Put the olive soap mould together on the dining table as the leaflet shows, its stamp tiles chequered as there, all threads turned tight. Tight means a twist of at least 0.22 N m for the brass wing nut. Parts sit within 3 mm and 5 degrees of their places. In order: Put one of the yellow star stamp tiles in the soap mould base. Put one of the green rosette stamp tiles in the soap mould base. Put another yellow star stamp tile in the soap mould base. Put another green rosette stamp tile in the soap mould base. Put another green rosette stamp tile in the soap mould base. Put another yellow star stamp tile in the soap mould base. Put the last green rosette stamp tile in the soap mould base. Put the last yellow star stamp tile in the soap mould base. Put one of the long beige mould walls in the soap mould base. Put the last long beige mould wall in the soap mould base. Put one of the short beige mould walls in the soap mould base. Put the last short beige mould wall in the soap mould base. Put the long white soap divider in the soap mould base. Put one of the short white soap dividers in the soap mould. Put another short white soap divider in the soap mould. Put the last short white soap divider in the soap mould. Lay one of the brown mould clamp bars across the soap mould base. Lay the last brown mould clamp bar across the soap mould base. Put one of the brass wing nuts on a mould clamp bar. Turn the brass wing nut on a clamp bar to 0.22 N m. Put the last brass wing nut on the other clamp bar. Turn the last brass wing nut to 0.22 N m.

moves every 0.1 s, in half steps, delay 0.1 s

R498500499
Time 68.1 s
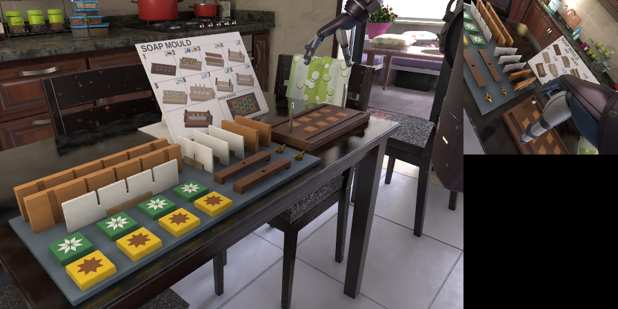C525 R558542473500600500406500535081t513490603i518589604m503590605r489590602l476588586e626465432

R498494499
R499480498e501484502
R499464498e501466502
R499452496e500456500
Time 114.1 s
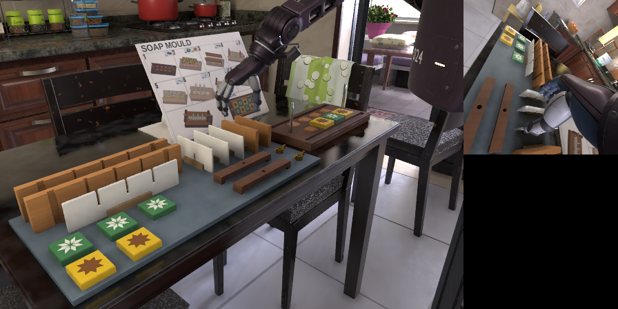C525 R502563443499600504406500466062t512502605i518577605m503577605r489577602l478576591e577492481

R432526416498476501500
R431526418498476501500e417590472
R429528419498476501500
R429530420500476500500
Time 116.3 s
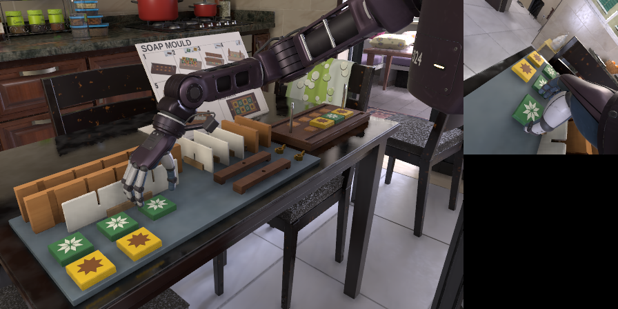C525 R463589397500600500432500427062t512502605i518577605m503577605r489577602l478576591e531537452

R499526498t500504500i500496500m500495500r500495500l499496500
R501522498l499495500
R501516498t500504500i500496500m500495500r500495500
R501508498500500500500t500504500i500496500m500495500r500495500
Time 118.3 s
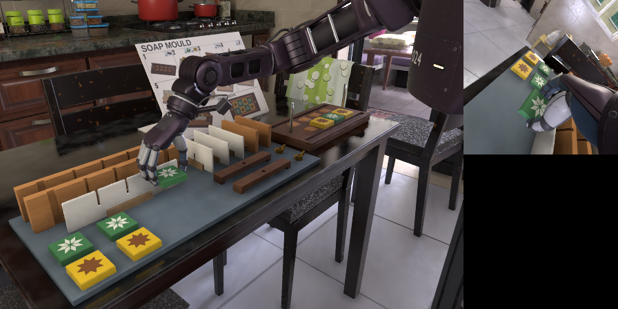C525 R471578406500600500423500436049t513508605i518570605m503570605r489569603l477566592e543530465

R576468570499532498500
R577474572499532498500t499515498
R575478572499534498500
R575480574499534498500
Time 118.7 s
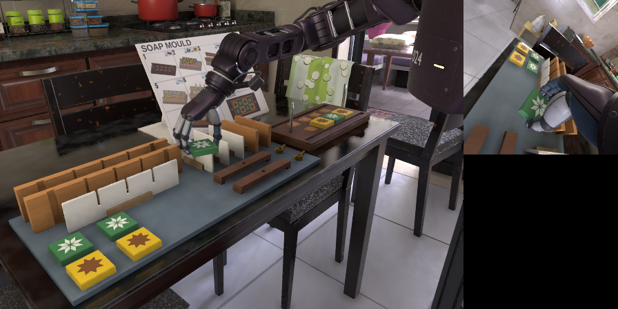C525 R485572420501600499411500454049t513508604i518570605m503570605r489569603l477566592e556521474

R575482574501534498500
R575482574501534498500
R574484575501534498500
R574486575501534498500e557390494
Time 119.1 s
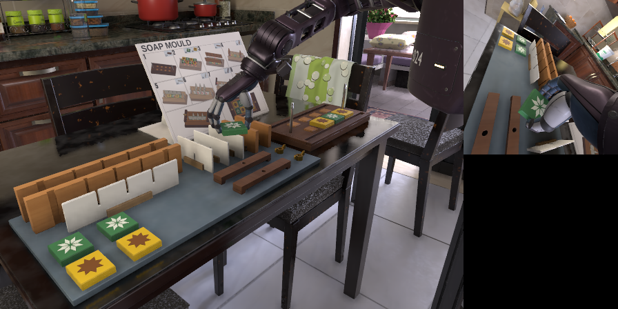C525 R501568436501600499402501478049t513508604i518570605m503570605r489569603l477566592e573500481

R574486575501534498500e561406487
R574486575499534498500
R575488574499534498500
R574490576501534498500
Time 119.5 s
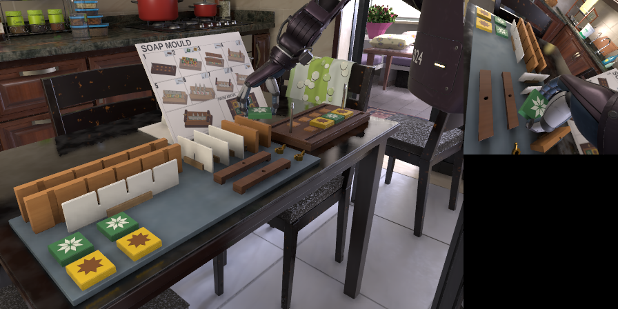C525 R517565453502600499400502503049t512508604i518570605m503570605r489569603l477566592e586479478

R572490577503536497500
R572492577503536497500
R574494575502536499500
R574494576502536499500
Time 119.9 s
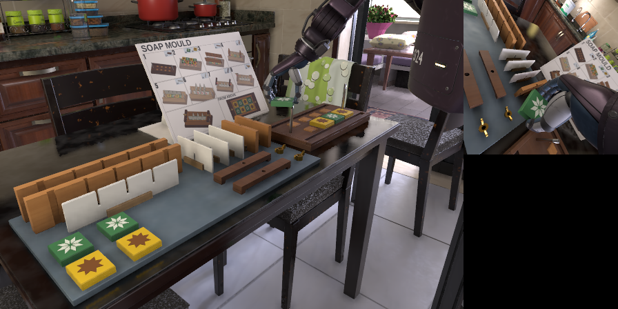C525 R535563472503600499405503532049t512508604i518570605m503570605r489569603l477566592e602469471

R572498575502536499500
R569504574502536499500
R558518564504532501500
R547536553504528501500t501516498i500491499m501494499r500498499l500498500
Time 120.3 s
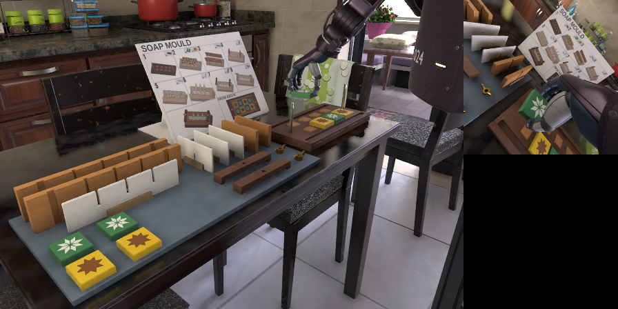C525 R550564489502600500417502556037t512516604i518565605m503567605r489568602l477566592e612469466

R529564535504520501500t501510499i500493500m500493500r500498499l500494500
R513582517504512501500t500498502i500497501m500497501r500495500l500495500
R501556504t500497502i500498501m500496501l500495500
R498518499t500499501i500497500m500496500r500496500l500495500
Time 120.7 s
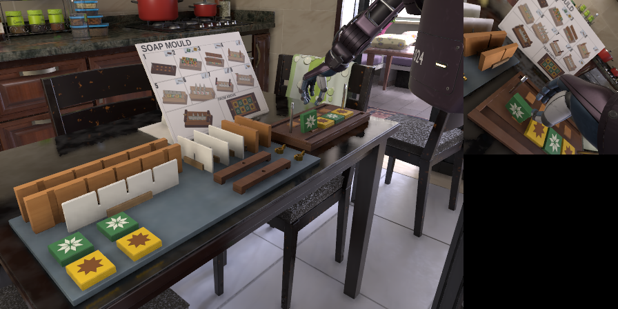C525 R556577496500600502425499567023t513524604i518558605m503561605r489564602l477561592e616483468

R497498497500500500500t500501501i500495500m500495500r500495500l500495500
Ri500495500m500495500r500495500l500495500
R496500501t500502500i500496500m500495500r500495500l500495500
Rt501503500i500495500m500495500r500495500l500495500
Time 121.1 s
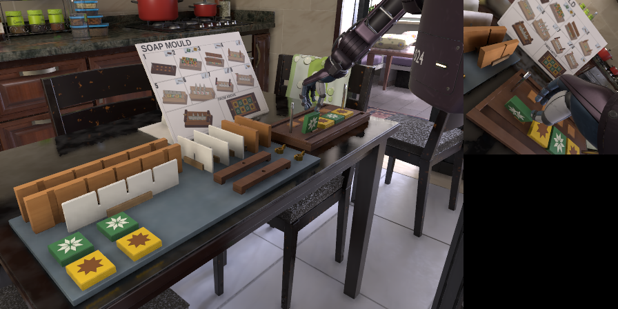C525 R555577496500600502426499567016t512525604i518553605m503555605r489558602l477554592e615483469

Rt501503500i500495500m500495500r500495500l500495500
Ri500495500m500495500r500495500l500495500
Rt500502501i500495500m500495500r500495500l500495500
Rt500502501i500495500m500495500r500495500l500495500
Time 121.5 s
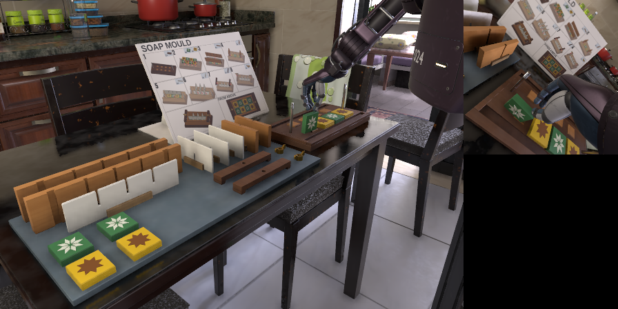C525 R555577496500600502426499567007t513529604i518548605m503550605r489552602l476549592e615483469

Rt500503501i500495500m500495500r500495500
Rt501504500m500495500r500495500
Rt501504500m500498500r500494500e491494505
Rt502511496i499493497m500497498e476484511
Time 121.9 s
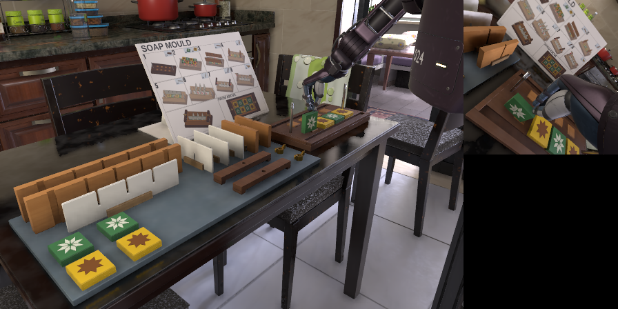C525 R555577496500600502426499567000t512533605i518543606m503543605r489546602l476544592e616483468

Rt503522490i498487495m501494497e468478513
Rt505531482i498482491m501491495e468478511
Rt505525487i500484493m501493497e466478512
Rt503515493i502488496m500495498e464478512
